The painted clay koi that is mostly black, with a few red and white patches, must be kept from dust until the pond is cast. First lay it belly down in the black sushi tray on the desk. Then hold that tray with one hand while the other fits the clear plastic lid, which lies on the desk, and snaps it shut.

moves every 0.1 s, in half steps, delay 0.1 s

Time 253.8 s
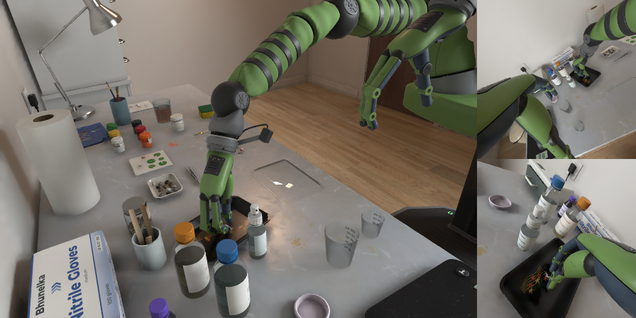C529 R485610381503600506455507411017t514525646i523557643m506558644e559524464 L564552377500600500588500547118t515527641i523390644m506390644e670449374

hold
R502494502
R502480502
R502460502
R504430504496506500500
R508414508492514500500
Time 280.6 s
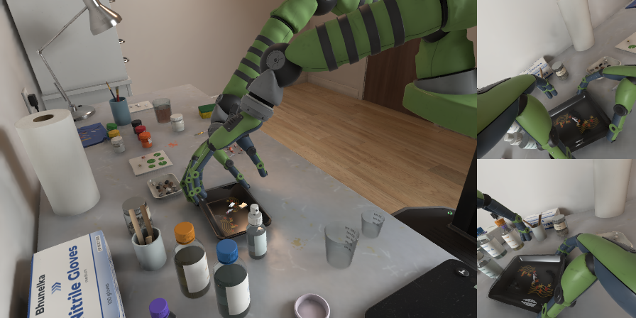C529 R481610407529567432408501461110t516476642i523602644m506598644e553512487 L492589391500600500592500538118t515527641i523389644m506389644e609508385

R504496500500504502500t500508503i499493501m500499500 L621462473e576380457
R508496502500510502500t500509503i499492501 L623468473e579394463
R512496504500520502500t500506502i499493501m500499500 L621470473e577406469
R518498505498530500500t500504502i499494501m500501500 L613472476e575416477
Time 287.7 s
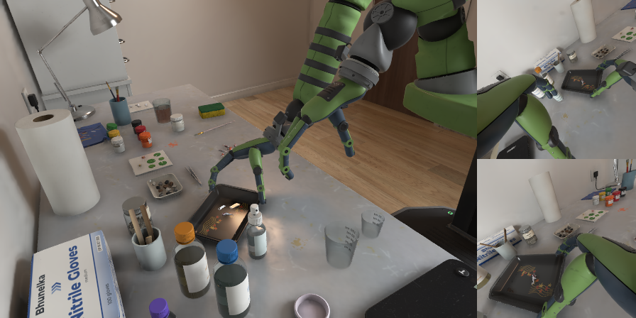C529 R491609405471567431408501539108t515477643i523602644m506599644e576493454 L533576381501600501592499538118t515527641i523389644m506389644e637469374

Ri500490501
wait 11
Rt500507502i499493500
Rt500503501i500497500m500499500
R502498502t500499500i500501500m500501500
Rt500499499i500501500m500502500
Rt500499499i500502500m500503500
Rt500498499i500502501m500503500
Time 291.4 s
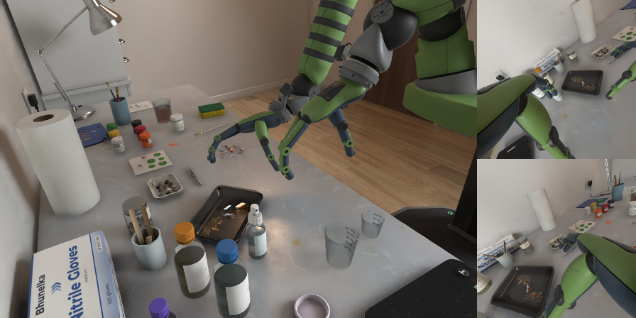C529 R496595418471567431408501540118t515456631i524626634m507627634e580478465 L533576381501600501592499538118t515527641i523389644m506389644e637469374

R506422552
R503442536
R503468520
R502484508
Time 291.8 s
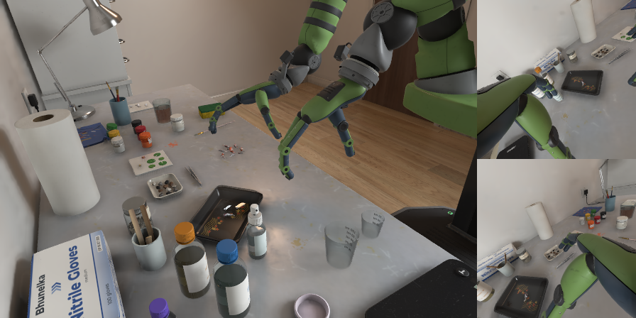C529 R497581428471567431408501540118t515456631i524626634m507627634e585466477 L533576381501600501592499538118t515527641i523389644m506389644e637469374

hold
hold
hold
hold
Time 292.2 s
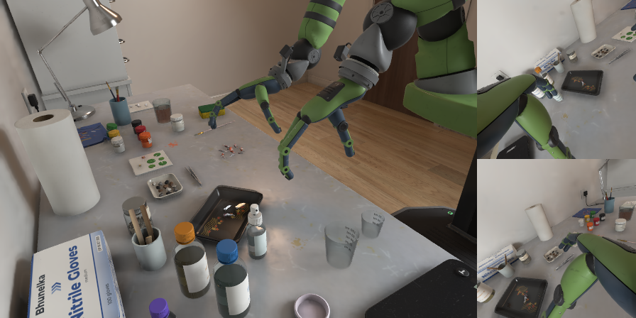C529 R497579429471567431408501539118t515456631i524626634m507627634e586465479 L533576381501600501592499538118t515527641i523389644m506389644e637469374

hold
hold
hold
hold
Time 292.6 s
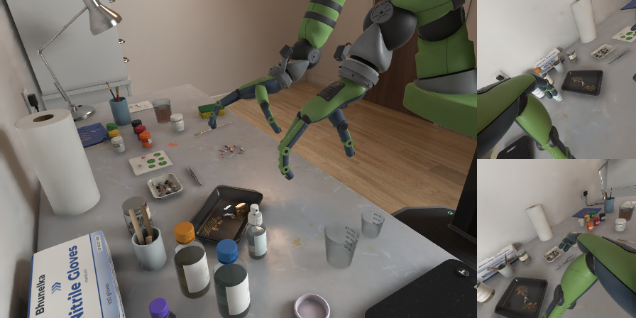C529 R497579429471567431408501539118t515456631i524626634m507627634e586465479 L533576381501600501592499538118t515527641i523389644m506389644e637469374

hold
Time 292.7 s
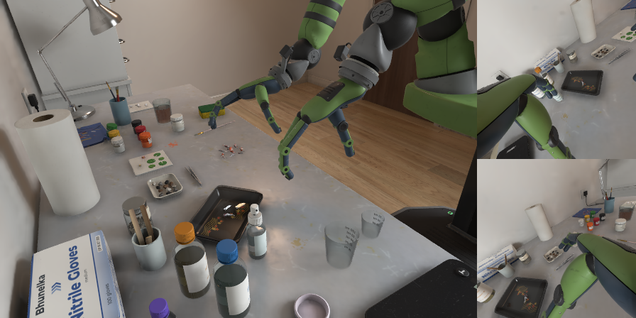C529 R497579429471567431408501539118t515456631i524626634m507627634e586465479 L533576381501600501592499538118t515527641i523389644m506389644e637469374

hold
hold
hold
hold
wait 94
done
